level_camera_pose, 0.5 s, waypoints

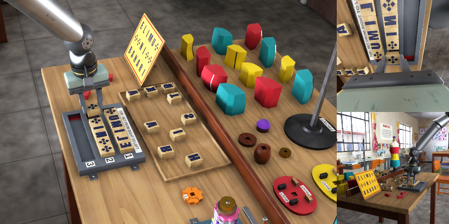R -174 801 1026, 10 99 3, -93 10 -34, 35. Base. Camera 1643, 3 62 78, 100 -5 0
R456700507510599503407510466035 B500500500

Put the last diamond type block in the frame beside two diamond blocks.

R457706506502600500406502465026
